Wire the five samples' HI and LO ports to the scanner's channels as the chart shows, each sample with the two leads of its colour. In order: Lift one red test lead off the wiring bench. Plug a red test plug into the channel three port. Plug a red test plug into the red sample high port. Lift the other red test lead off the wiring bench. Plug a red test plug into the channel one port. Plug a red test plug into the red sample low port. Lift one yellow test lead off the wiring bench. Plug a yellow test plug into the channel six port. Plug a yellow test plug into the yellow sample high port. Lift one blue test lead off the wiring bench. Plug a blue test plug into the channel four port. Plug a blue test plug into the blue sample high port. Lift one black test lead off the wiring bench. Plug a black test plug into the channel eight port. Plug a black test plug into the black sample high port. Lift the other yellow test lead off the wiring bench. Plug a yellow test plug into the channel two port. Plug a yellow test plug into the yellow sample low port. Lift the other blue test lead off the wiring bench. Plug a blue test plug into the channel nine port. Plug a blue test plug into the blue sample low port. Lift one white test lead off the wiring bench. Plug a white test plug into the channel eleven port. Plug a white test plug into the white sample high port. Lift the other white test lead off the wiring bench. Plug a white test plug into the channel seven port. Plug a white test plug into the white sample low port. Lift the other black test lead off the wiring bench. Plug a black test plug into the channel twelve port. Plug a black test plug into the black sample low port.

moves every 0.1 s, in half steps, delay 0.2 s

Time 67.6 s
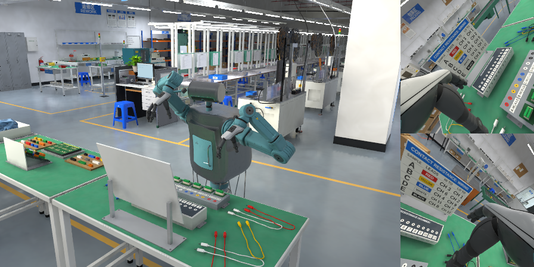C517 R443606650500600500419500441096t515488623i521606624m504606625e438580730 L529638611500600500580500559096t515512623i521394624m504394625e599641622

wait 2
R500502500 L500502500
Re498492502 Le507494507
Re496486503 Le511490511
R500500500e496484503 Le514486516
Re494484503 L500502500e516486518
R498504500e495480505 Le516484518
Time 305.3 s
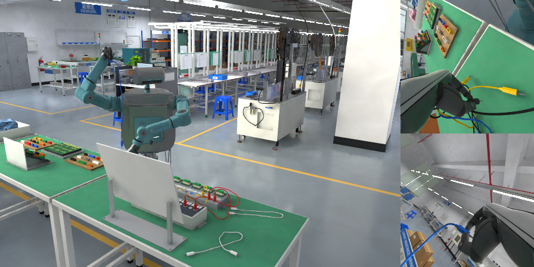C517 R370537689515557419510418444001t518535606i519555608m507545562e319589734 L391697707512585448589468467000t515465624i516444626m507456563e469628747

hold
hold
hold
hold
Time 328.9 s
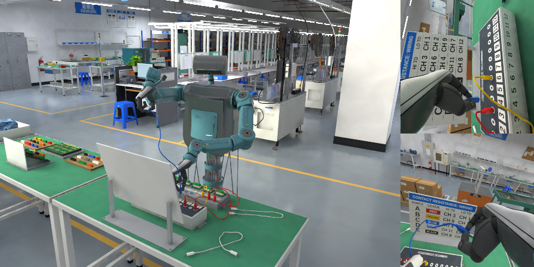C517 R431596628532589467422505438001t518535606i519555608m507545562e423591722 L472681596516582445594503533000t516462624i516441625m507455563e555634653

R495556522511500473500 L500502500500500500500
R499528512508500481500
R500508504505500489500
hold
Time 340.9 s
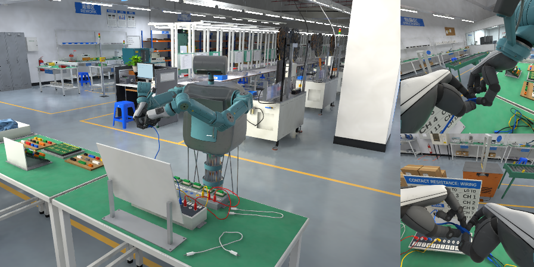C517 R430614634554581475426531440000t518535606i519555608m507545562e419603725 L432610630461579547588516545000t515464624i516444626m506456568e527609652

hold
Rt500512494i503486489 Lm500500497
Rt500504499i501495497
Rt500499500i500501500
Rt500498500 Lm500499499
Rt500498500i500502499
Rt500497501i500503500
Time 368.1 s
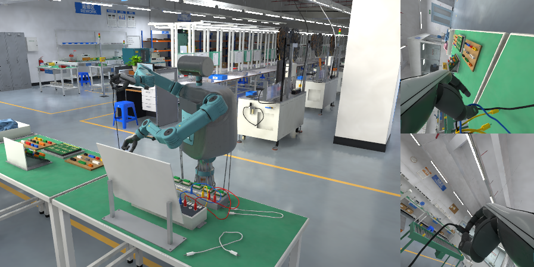C517 R373572689426557466448418476001t517535607i519556608m506545563e401560782 L383676708469582452584501446015t515474624i515432625m507457574e458634657

hold
hold
L498502496498502500500
L498512482498510502500
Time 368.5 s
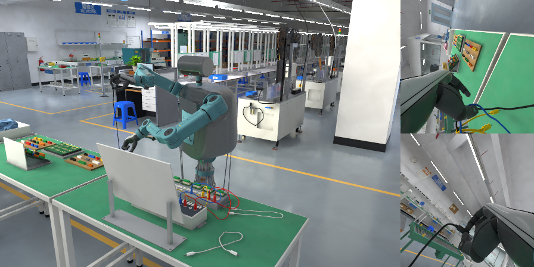C517 R373572689426557466448418476001t517535607i519556608m506545563e401560782 L383676708469582452584501446015t515474624i515432625m507457574e458634657

L498524464497518506500
L498534449497524510500
L497540439497528512500
L498542437497530512500
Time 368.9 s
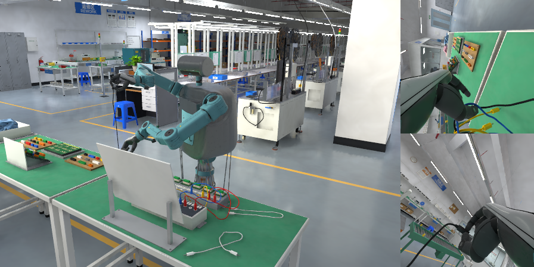C517 R373572689426557466448418476001t517535607i519556608m506545563e401560782 L382678704464581453580501440015t515474624i515432625m507457574e460635652

L496542437497530510500e535492442
L483542440497524508500e523490460
L473540444497518506500e511492479
L469534460e498496498
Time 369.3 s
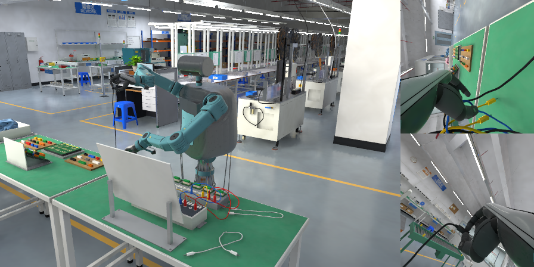C517 R373572689426557466448418476001t517535607i519556608m506545563e401560782 L381686692449576460566505425015t515474624i515432625m507457574e468635640

L471522474e491498507
L483510490e493498507
hold
hold
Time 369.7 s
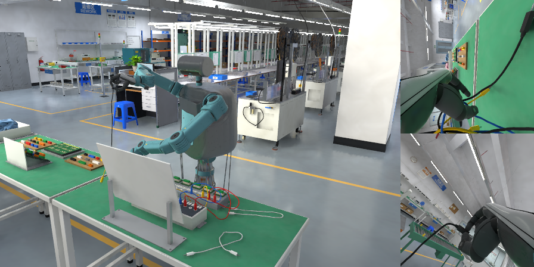C517 R373572689426558466448418476001t517535607i519556608m506545563e401560782 L375693683444574463559505420015t515474624i515432625m507457574e469634638

hold
hold
hold
hold
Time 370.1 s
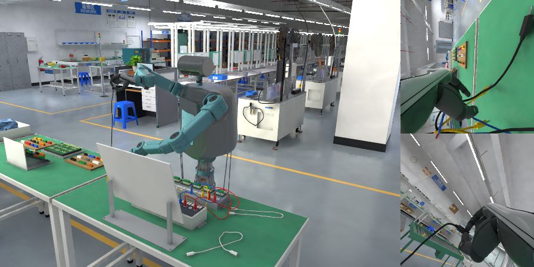C517 R373572689426557466448418476001t517535607i519556608m506545563e401560782 L374694682444574464559506420015t515474624i515432625m507457574e468634638

hold
hold
hold
hold
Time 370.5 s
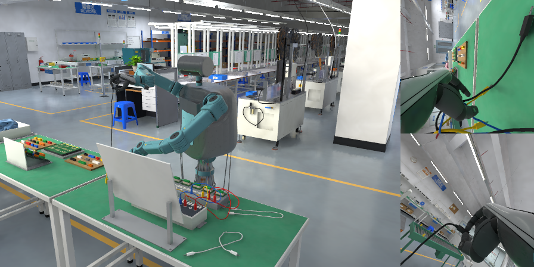C517 R373572689426557466448418476001t517535607i519556608m506545563e401560782 L374694682444574464559506420015t515474624i515432625m507457574e468634638

hold
hold
hold
L500502500
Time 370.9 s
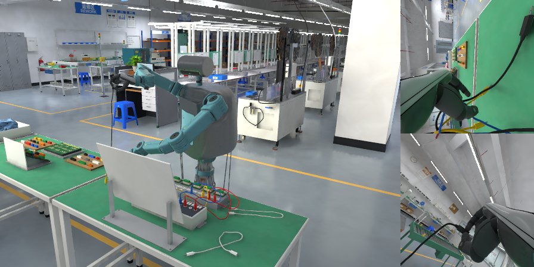C517 R373572689426557466448418476001t517535607i519556608m506545563e401560782 L374694682444574464559506420015t515474624i515432625m507457574e468634638

L497510506
L496518514
L496522520
L495526522
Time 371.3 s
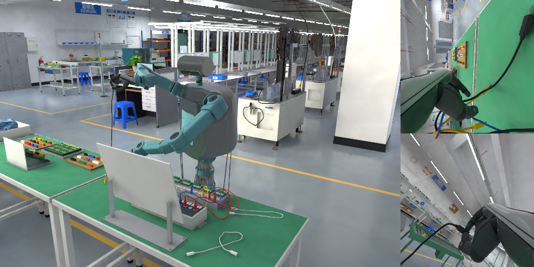C517 R373572689426557466448418476001t517535607i519556608m506545563e401560782 L374694683444574463559505420015t515474624i515432625m507457574e468634639

L495528522
L494530519
L489530511
L484528500
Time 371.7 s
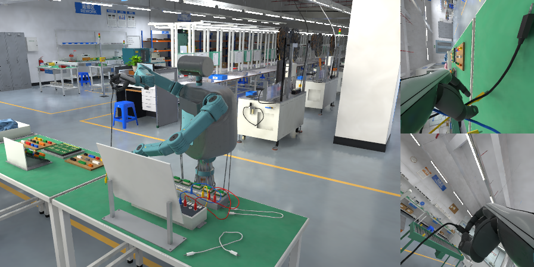C517 R373572689426557466448418476001t517535607i519556608m506545563e401560782 L373700687444574463559505420015t515474624i515432625m507457574e467638644

L487522494
L489516493
hold
hold
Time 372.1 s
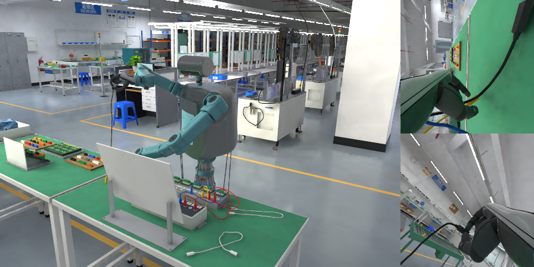C517 R373572689426557466448418476001t517535607i519556608m506545563e401560782 L370706688444574464559506420015t515474624i515432625m507457574e466640650

hold
hold
hold
hold
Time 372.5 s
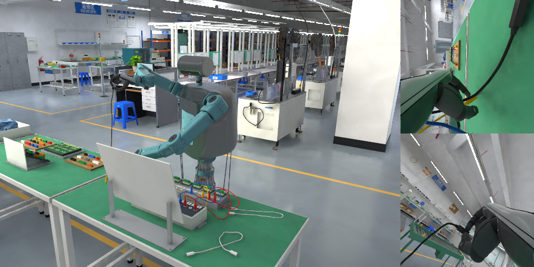C517 R373572689426557466448418476001t517535607i519556608m506545563e401560782 L369707687444574464559506420015t515474624i515432625m507457574e465640651

hold
hold
hold
hold
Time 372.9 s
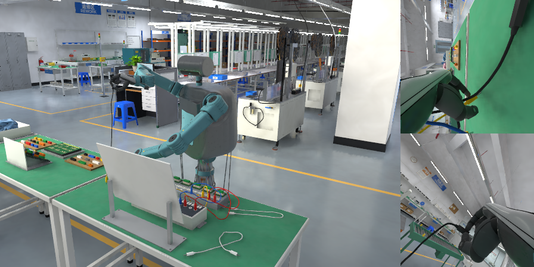C517 R373572689426557466448418476001t517535607i519556608m506545563e401560782 L369707687444574464559506420015t515474624i515432625m507457574e465640651

hold
hold
hold
hold
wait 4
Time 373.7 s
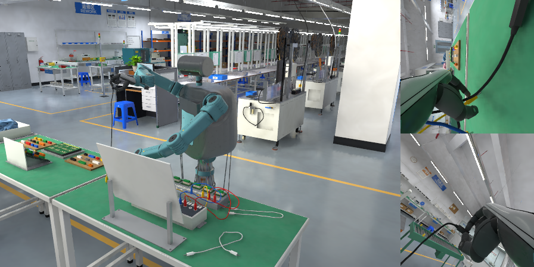C517 R373572689426557466448418476001t517535607i519556608m506545563e401560782 L369707687444574463559506420015t515474624i515432625m507457574e465640651

hold
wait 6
Rt504518491i504482485
L500500502t500495500i500505500
L500500504
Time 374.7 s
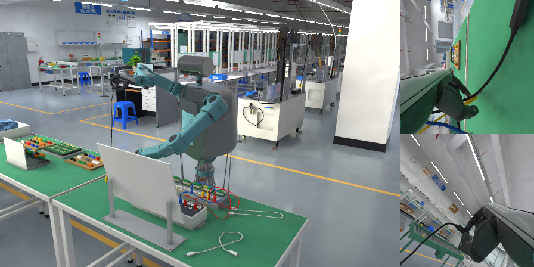C517 R373572689426557466448418476001t517535607i519556608m506545563e401560782 L369707687444574463559506420015t515474624i515432625m507457574e465640651

L499500506t500495500i500505500
Lt500496500i500506500
Lt500496500
Lt500496500i501506500
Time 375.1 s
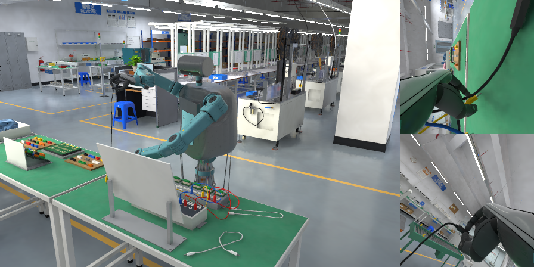C517 R373572689426557466448418476001t518535607i519556608m506545563e401560782 L369707688444574463559506420008t515469624i515437626m507457574e465640651

Lt500495500i501506500
Lt500496499i501505499
Lt501487496i502514495m500500498
Lt500491498i501510497m500500497
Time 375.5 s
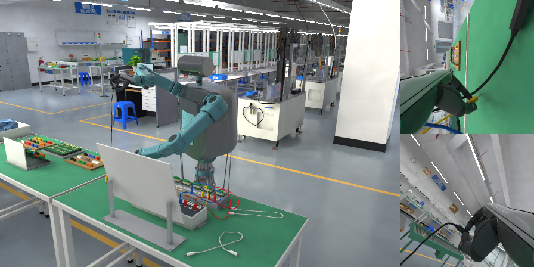C517 R373572689426557466448418476001t518535607i519556608m506545563e401560782 L369706688444574464559506420002t515466625i516441626m507457574e465640651

Lt500491498
hold
Li501506498
Lm500499499
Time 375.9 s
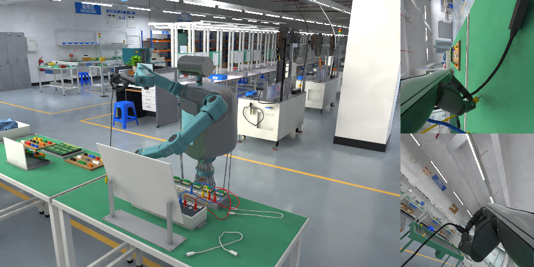C517 R373572689426557466448418476001t518535607i519556608m506545563e401560782 L369706688444574464559506420000t515462624i516446625m507457571e465640651

Li501507498
hold
hold
Lt501494498i501505498
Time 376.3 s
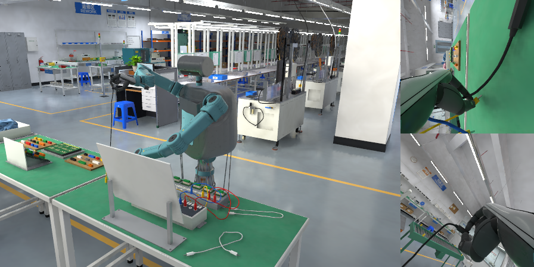C517 R373572689426557466448418476001t518535607i519556608m506545563e401560782 L369706688444574464559506420000t515461624i517448625m507456570e465640651

Lt501493498i501506498m500500499
Lt501492497i501507497
Lt501491497i501508497
Lt501490496i501509496m500500499
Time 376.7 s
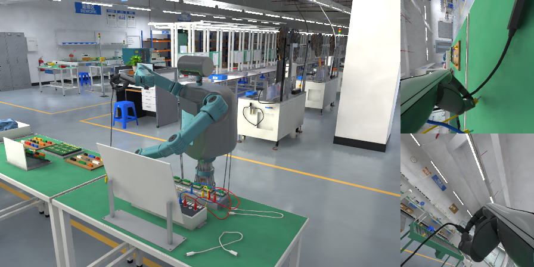C517 R373572689426557466448418476001t518535607i519556608m506545563e401560782 L369707688444574463559506420000t515460624i517449625m507456570e465641651

Lt501489496i502510496
Lt502488496i502511496m500500498
Lt501491497i501508497
hold
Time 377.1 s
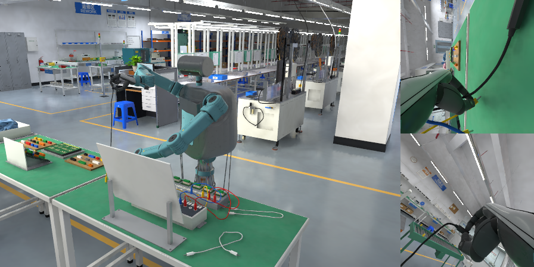C517 R373572689426557466448418476001t518535607i519556608m506545563e401560782 L369707688444574463559506420000t515459623i517449625m507456569e465640651

Lt502490497i502510496
Lt502489496
hold
Lt501496498i500503498m500500502
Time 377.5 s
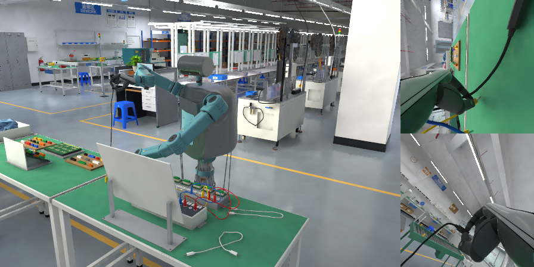C517 R373572689426557466448418476001t518535607i519556608m506545563e401560782 L369707688444574463559506420000t515459624i517449625m507456567e465640651

Lt501508500i499491500m500500505
Lt500514501i498484501m500500506
Lt500514501m500500502
Lm500500502
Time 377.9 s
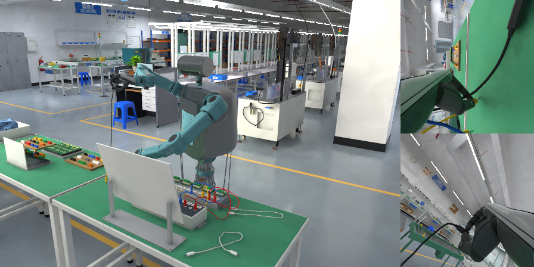C517 R373572689426557466448418476001t518535607i519556608m506545563e401560782 L369707688444574464559506420000t515460623i517448624m507456569e465640651

hold
Lt500501500
Lm499500501
hold
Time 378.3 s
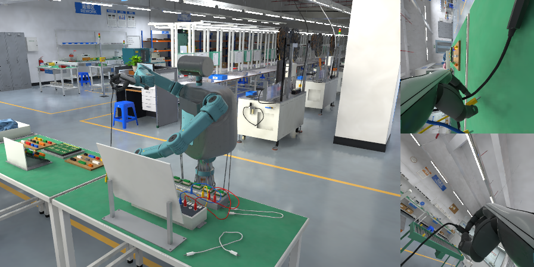C517 R373572689426557466448418476001t518535607i519556608m506545563e401560782 L369707688444574463559506420014t515473624i515434626m507456573e465640651

hold
hold
hold
hold
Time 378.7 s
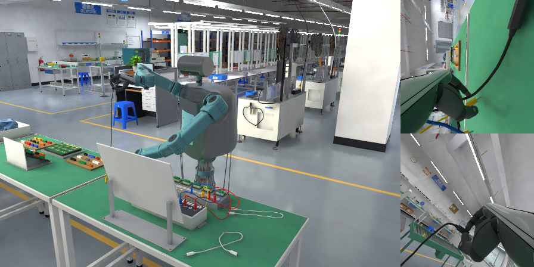C517 R373572689426557466448418476001t518535607i519556608m506545563e401560782 L369707688444574463559506420015t515474624i515433626m506456574e465640651

hold
hold
hold
L497504496
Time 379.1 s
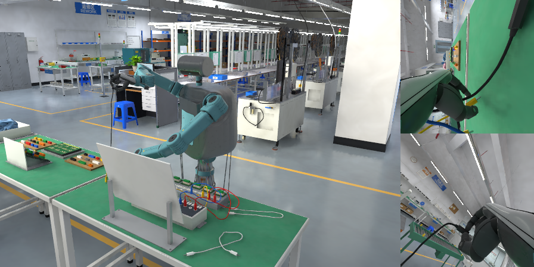C517 R373572689426557466448418476001t518535607i519556608m506545563e401560782 L369707688444574463559506420015t515474624i515433626m506456574e465640651

L493506493
L489508493
L491506493
L495504495
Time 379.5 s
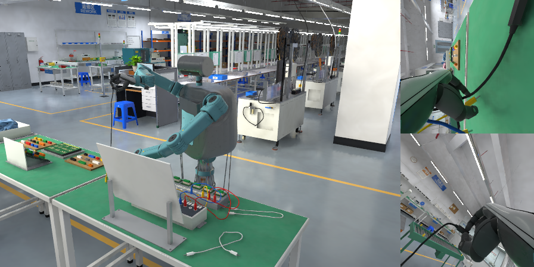C517 R373572689426557466448418476001t518535607i519556608m506545563e401560782 L369707687444574463559506420015t515474624i515433626m506456574e465640652

hold
hold
hold
hold
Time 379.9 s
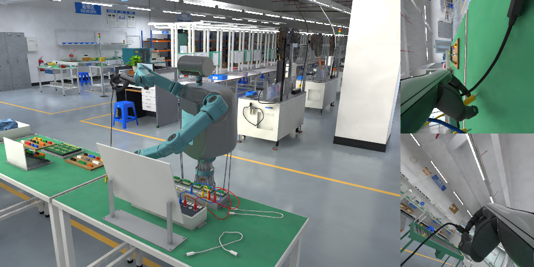C517 R373572689426557466448418476001t518535607i519556608m506545563e401560782 L367708686444574463559505420015t515474624i515433626m506456574e464640653

hold
hold
hold
hold
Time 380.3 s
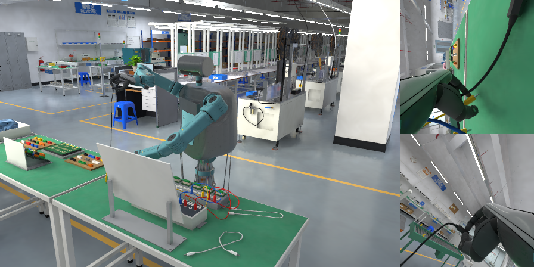C517 R373572689426557466448418476001t518535607i519556608m506545563e401560782 L367708686444574463559506420015t515474624i515433626m506456574e464640653

hold
hold
hold
hold
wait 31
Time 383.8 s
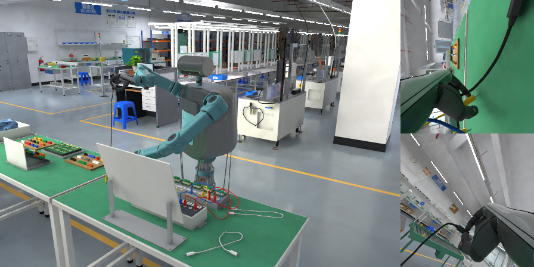C517 R373572689426557466448418476001t518535607i519556608m506545563e401560782 L367708686444574463559506420015t515474624i515433626m506456574e464640653

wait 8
Rt504518489i504483486
hold
hold
hold
hold
hold
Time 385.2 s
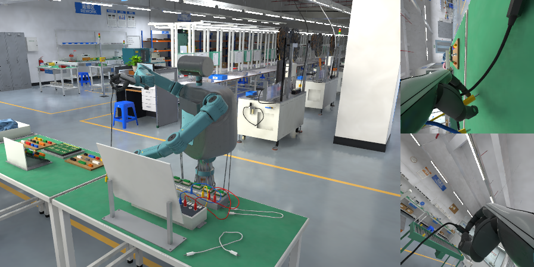C517 R373572689426557466448418476001t518535607i519556608m506545563e401560782 L367708686444574463559506420015t515474624i515433626m506456574e464640653

hold
L502502500507512505500t500498500i500503499
L502502498513524512500t500495500i500507500
L505504495516528514500i500506500
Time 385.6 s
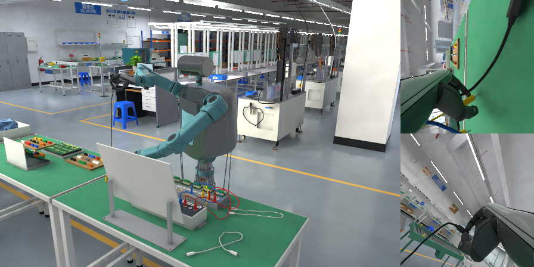C517 R373572689426557466448418476001t518535607i519556608m506545563e401560782 L367708686444574463559506420015t515474624i515433626m506456574e464640653

L504502497516528514500t500496500i500505500
L502502500511518509500t500496500i501507500
Lt500496500
L500500500t500496500i501506500
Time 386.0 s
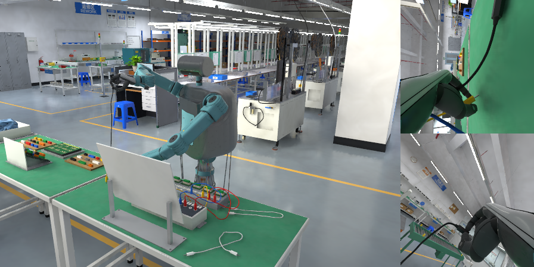C517 R373572689426557466448418476001t518535607i519556608m506545563e401560782 L367708687432571483543519412007t515469624i515440626m506456574e466641650

Lt500496499i501506498
Lt501487496i502515494m501500498
Lt502477491i504523489m501500497
Lt503474489i505525487
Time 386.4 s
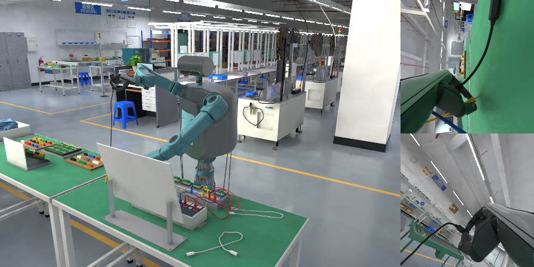C517 R373572689426557466448418476001t518535607i519556608m506545563e401560782 L367708687431571486540521411002t515467625i516444626m506456574e467641650

Lt503474489i505525488m500500497
Lm500500497
Lm500500497
Lm500500497
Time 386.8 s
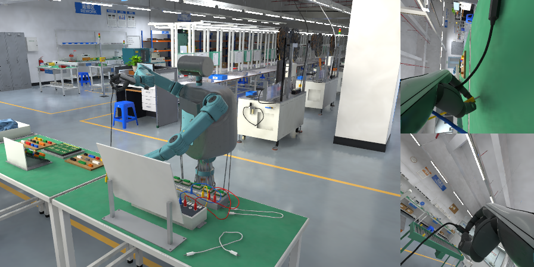C517 R373572689426557466448418476001t518535607i519556608m506545563e401560782 L367709687431571486540521411000t515465624i516445625m507456571e467641650

hold
Lt504476490i505526487m500500497
hold
Lm500500497
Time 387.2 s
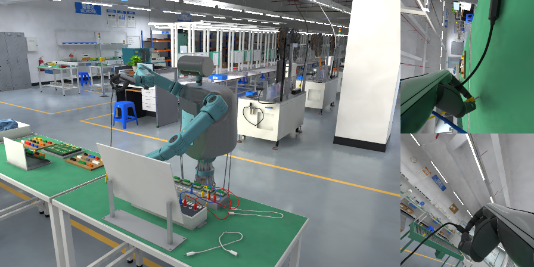C517 R373572689426557466448418476001t518535607i519556608m506545563e401560782 L367709687431571486540521411000t514465624i516445626m507456567e467641650

R498492498
R495478493
R493468489 Lm500499498
R493464489
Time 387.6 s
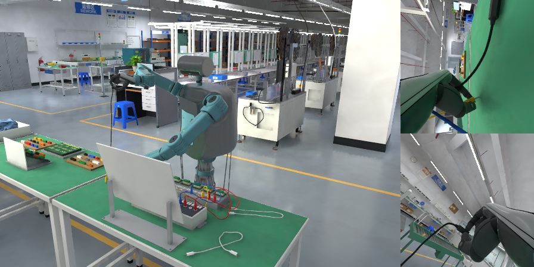C517 R373571689426557466448418476001t518535607i519556608m506545563e401560782 L367709687431571486540521411000t514465624i517445626m507456564e467641650

R493462489
R493462489e511482493
R493464489e511482493
R493464489e509486491
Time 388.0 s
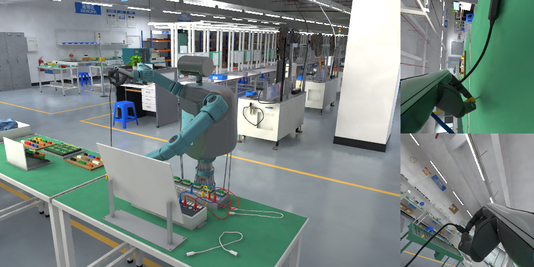C517 R371563686426558466448418476001t518535607i519556608m506545563e402558781 L367708687431571486540521411000t514465624i517445626m507455562e467641650

R492464487e509488491
R491464489
R493464489
R493464489
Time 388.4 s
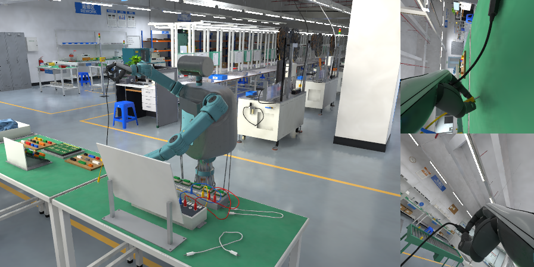C517 R369555684426558466448418476001t518535607i519556608m506545563e404554779 L367709687431571486540521411000t514465624i517445626m507455562e467641650

R491464489
R491464489
R493464489498500502500
R494464487
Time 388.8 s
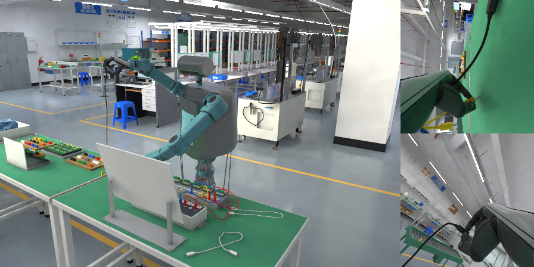C517 R368549682426558466448418476001t518535607i519556608m506545563e406552777 L367709687431571486540521411000t514465624i517445626m507455562e467641650

R492464487e514484486
R491464489
R493464491
R493466489
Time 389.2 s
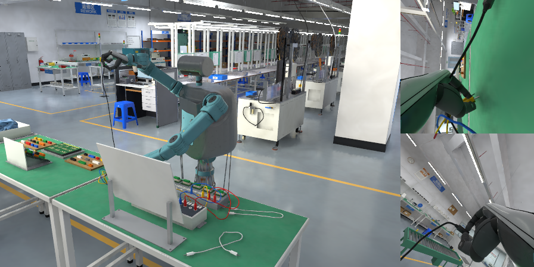C517 R366540679425557466448418476001t518535607i519556608m506545563e408550773 L367709687431571486540521411000t514465624i517445626m507455562e467641650

R493472491
hold
R500496498
hold
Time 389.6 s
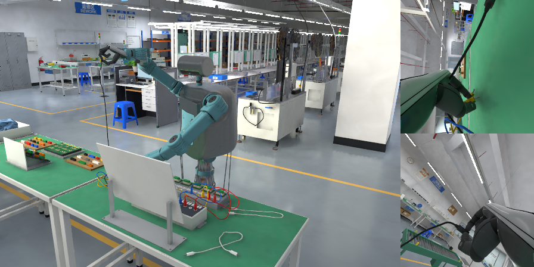C517 R365534677425557466448418476001t518535607i519556608m506545563e411548770 L367709687431571486540521411000t514465624i517445626m507455562e467641650

hold
hold
R500500502
hold
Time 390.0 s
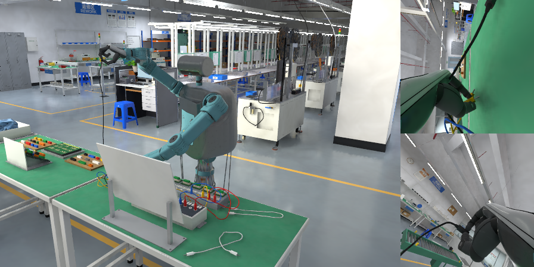C517 R365534676425557466448418476001t518535607i519556608m506545563e411548770 L367709687431571486540521411000t514465624i517445626m507455562e467641650

hold
hold
hold
hold
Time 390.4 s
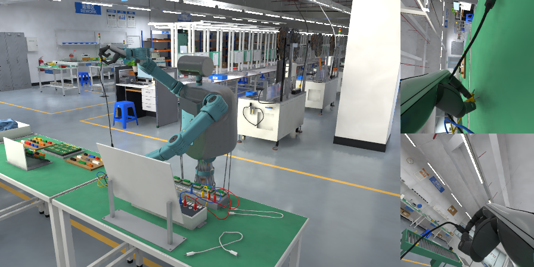C517 R365534677425557466448418476001t518535607i519556608m506545563e411548770 L367709687431571486540521411000t514465624i517445626m507455562e467641650

hold
hold
hold
hold
